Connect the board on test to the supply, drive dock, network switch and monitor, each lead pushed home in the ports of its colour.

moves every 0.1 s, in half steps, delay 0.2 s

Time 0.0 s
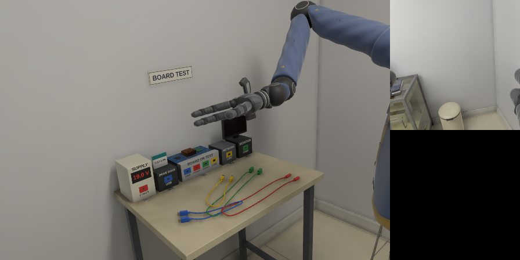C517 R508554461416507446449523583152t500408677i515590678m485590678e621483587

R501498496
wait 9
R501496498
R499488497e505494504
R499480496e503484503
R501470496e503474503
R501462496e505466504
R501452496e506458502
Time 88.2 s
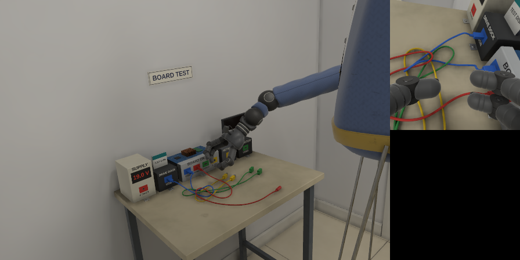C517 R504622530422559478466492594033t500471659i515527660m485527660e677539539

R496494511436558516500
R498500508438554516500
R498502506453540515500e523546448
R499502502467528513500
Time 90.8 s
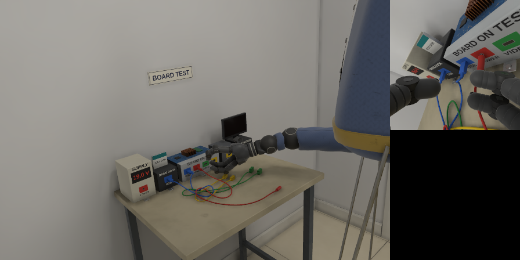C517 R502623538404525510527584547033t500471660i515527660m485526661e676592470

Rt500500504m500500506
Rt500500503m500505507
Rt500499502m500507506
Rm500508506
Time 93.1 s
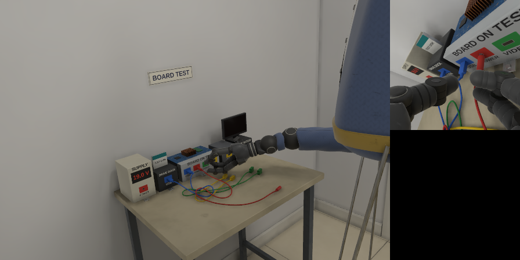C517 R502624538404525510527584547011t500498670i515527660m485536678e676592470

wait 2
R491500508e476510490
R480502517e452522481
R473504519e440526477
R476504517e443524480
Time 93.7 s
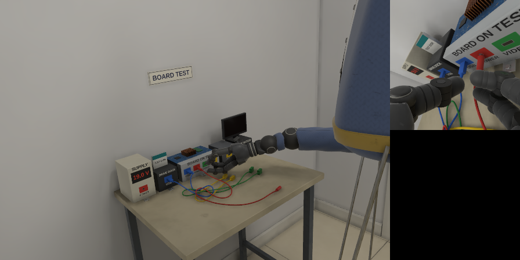C517 R501624540404525510527584547008t500501669i515527660m485536678e671594467

R482500511e453518483
R488498505e466512487
R494494505e474508488
R495492503e474508488
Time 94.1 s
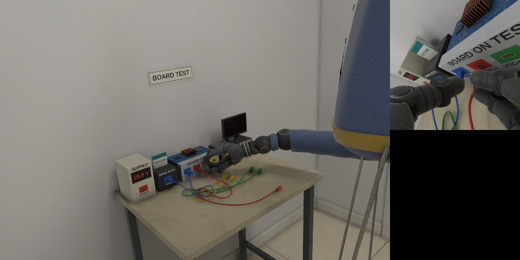C517 R496625543404525510527584547008t500501669i515527660m485537678e662599463

R497490503e476508488
R496492501m500498500e478508489
R495492503m500497500e476508490
R494494505m500496500e475508492
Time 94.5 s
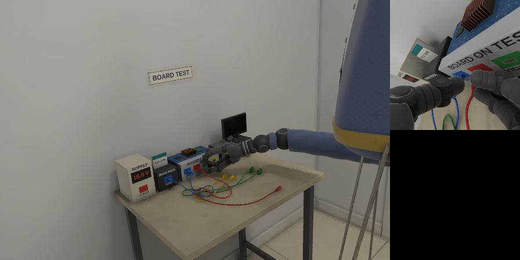C517 R495624545404525510527584547009t500501669i515527660m485538678e657600460

R492494504m500496500e479504500
R492494504m500495500
R492492506m500496500
R490492505
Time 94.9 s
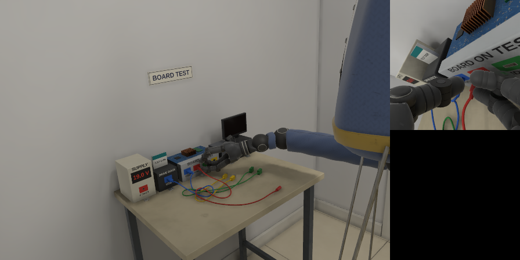C517 R494624546404525510527584547008t500501669i515527660m485537678e654601459

hold
R497494497m500494499
R505498491m500493498
R512500483m500492497
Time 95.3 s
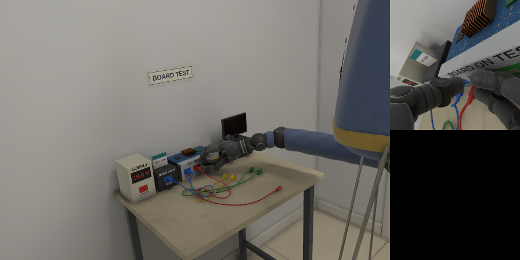C517 R493623547404526510528584547009t500501669i515527660m485538679e653601460

R515500478m500492497
R517498478m500495498
R521496479m500500501
R526496477m500505502
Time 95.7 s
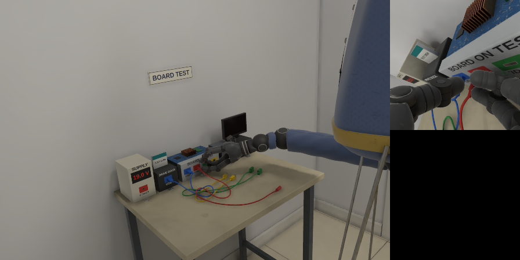C517 R496624544404525511527584547006t500501670i515527660m485532676e656601456

R527492475m500505502
R524492476m500504501
R516494484
R506496494
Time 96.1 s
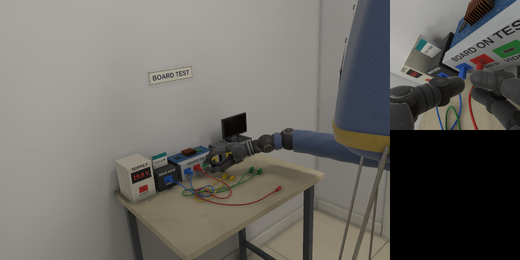C517 R501623540404525511527584547007t500501669i515527660m485535678e661601452

hold
hold
R488500505
R477502512
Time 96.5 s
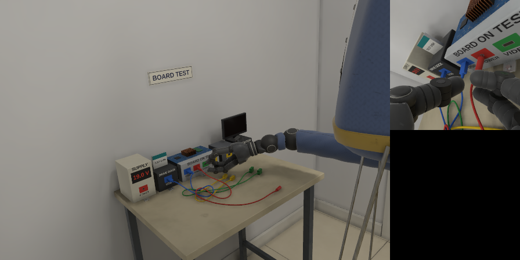C517 R502623539404525510527584547008t500501670i515527660m485536678e662601451

R472502516
R472502514
R480502510
R487498507
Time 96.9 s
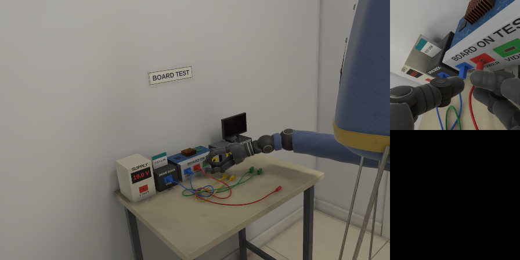C517 R498624542404525510527584547008t500501670i515527660m485536678e656602455

R495496503
R499496502
R501496504
R501496504
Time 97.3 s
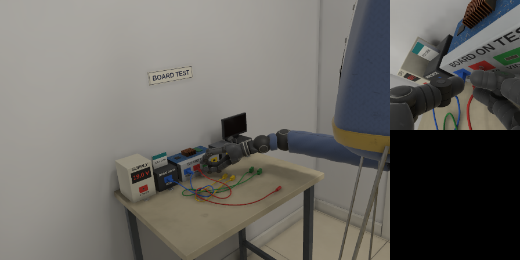C517 R496624543404525510527584547008t500501670i515527660m485536678e655602456

R498494506
R496494505
R494494506
R492494506
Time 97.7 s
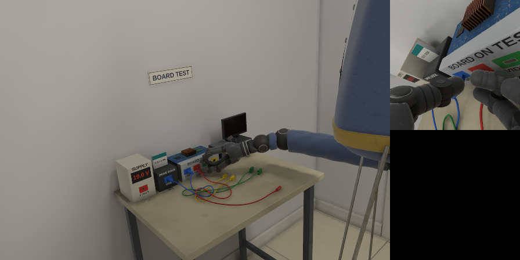C517 R495624545404525510527584547008t500501670i515527660m485536678e654601457

R492494506
R492494504
R494494505
R494494505
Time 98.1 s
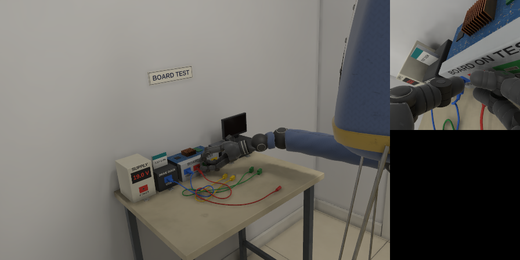C517 R494623547404525510527584547008t500501670i515527660m485536678e652601459

hold
hold
R507500490
R516502482
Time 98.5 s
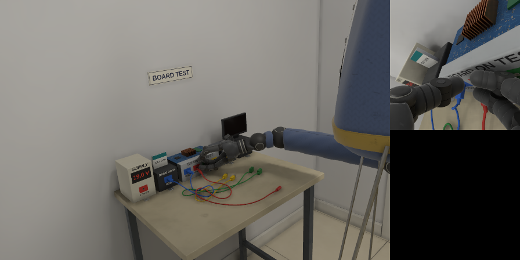C517 R493623548404525510527584547008t500501670i515527660m485536678e652601460

R520504477
R520502477
R522496478
R527494475
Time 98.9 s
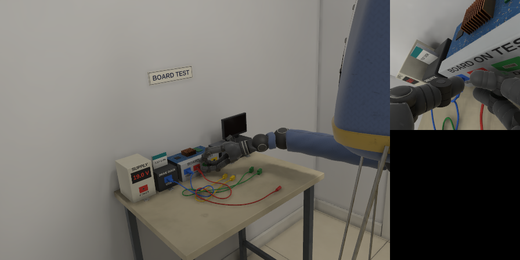C517 R496624545404525510527584547008t500501670i515527660m485536678e655602456

R527492475
R524490476
R516494484
hold
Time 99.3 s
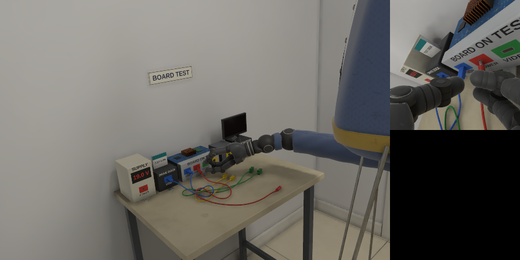C517 R501623540404525511527584547008t500501670i515527660m485536678e660601452

hold
hold
R490506505
R479514512
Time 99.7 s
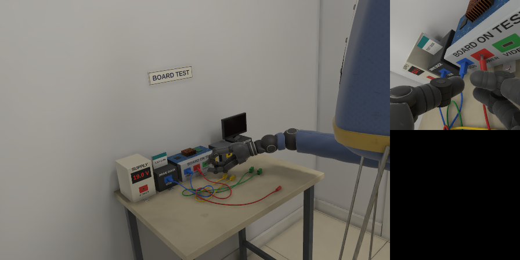C517 R502623539404525511527584547008t500501670i515527660m485536678e661601451

R472520516
R474520517
R482512511500500500500e485498522
R487500507
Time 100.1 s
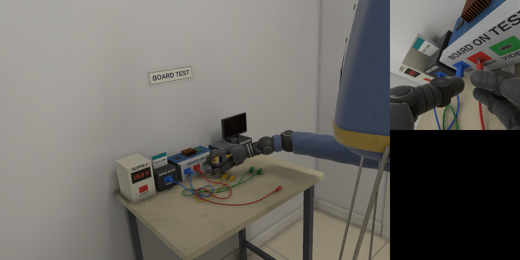C517 R498627542404525510527584547008t500501670i515527660m485536678e656602454

R496492501
R501488498
R503488499
R501488498
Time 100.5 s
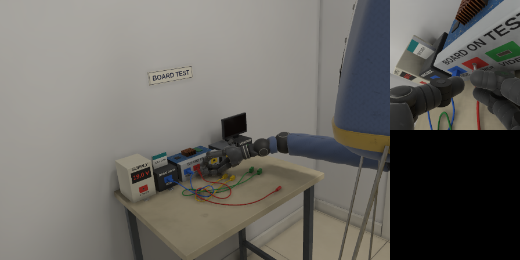C517 R496627544404525510527584547008t500501670i515527660m485536678e655602456

R500488500
R500488500
R503488499
R501488498
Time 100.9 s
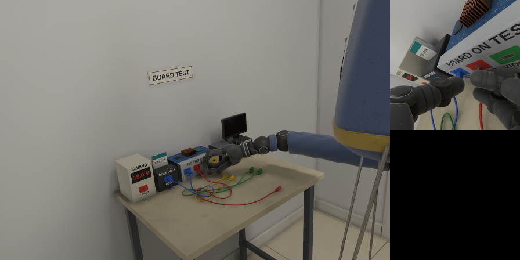C517 R496625544404525510527584547008t500501670i515527660m485536678e655601457

R497490501
R494492505
R492494506
R491494508
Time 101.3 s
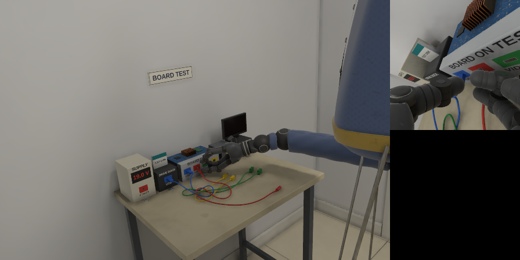C517 R496624544404525510527584547008t500501670i515527660m485536678e655601457

R491494508
R494494506
R494494506
R494494506
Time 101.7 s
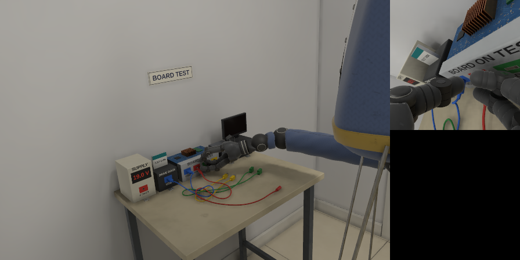C517 R494623546404525510527584547008t500501670i515527660m485536678e653601459

R495496503
R499498497
R508500488
R516500482
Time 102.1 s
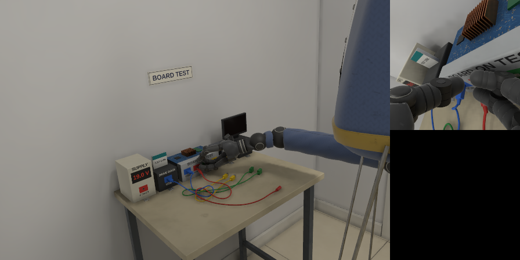C517 R493623548404525510527584547008t500501670i515527660m485536678e652601460

R520502477
R520502477
R522498478
R526494477
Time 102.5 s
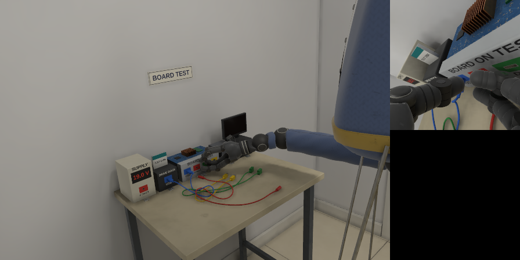C517 R496624544404525510527584547008t500501670i515527660m485536678e655601456

R527492475
R526490477
R517494485
hold
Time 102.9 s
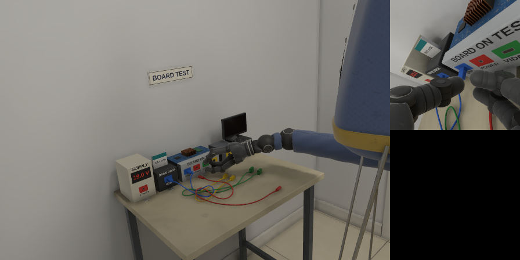C517 R501623540404525510527584547008t500501670i515527660m485536678e661601452

hold
R499498497
R501496496
R504488493
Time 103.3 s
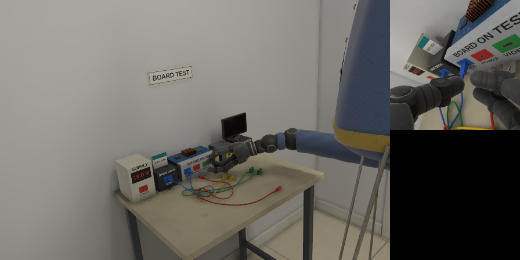C517 R502623539404525510527584547008t500501670i515527660m485536678e661601451

R505482491
R508476488
R512470483
R519468472
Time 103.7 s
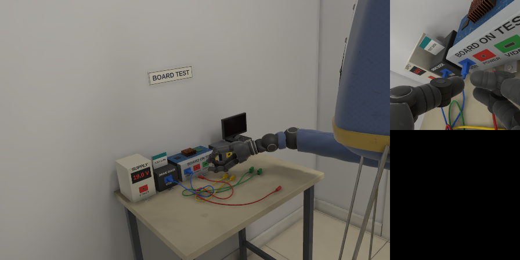C517 R503621538404525510527584547008t500501670i515527660m485536678e663601450

R524468464
R528472457
R530478457
R520486471
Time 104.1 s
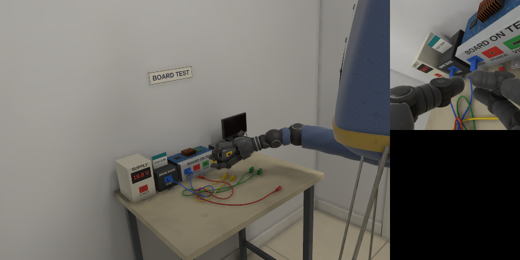C517 R508615533404525511527584547008t500501670i515527660m485536678e668600445

hold
hold
hold
hold
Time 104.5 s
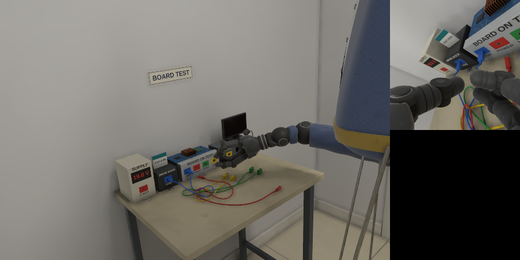C517 R511613528404525511527584547008t500501670i515527660m485536678e671600442

hold
R496500499510498488500
R491502501522496476500
R489502503529494469500e509490557
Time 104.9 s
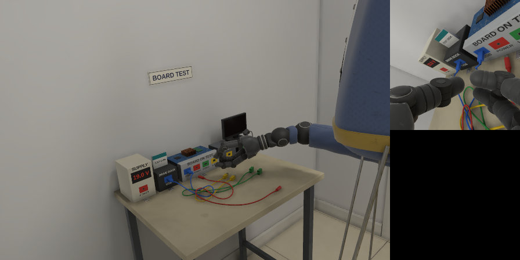C517 R511613528404525510527584547008t500501670i515527660m485536678e671600443

R487504502530494465500
R484506503531494462500
R482506503534494458500
R482508503537492455500
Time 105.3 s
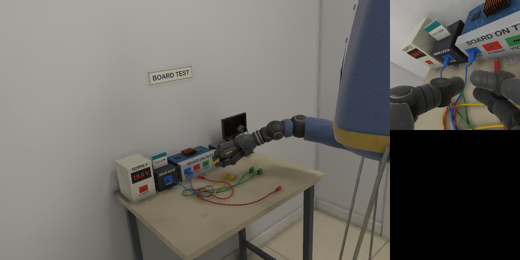C517 R508615529411544514542564564008t500501669i515527660m485536678e671598454

R482508503540492454500
R480510504542492453500
R478512504542492453500e464492560
R480516502540494454500e474482576
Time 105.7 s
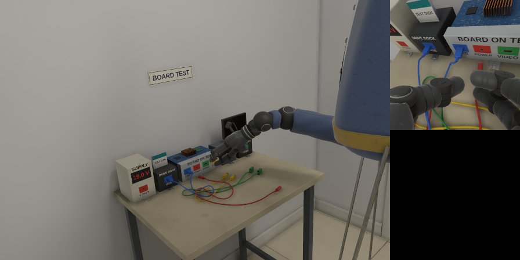C517 R505618531428565525553529580008t500501669i515527660m485536678e665597466

R483518501537494457500e484466604
R485518502533494462500e484454619
R487520502529494467500e478446623
R487522500526496470500e465440625
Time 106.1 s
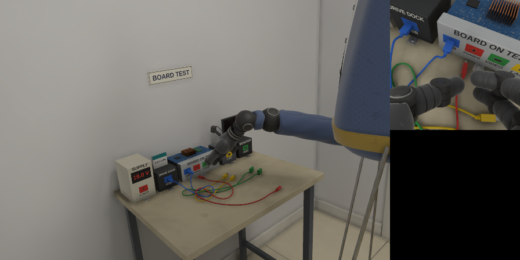C517 R501622532449575541551488585008t500501669i515527660m485536678e660591486

R487522500523496474500e454438620
R489524501520496477500e444440604
R490526499517498478500e441448582
R488528498514498481500e438456564
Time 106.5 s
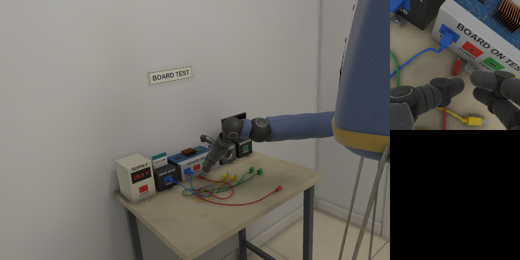C517 R499627534463576554543463582008t500501669i515527660m485536678e651576513

R489524501511498485500
hold
hold
R501498490
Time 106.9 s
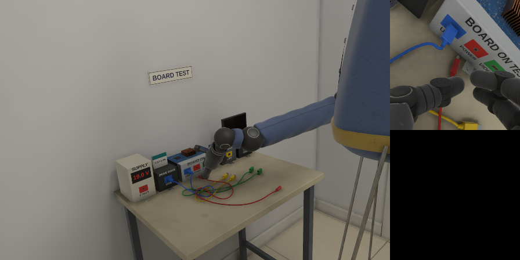C517 R497633536472574561537449578008t500501669i515527660m485536678e640567525

hold
R491504501500498500500
R476516516500494500500
R468526521
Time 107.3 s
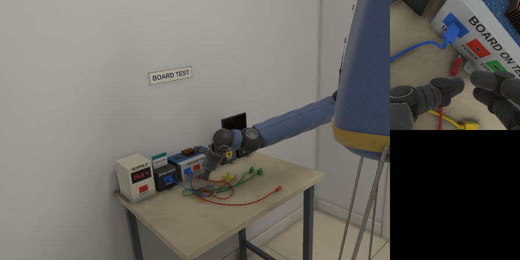C517 R497633535471574561537450578008t500501669i515527660m485536678e640568524

R471528520
R477522514500498500500
R486516510
R492512504
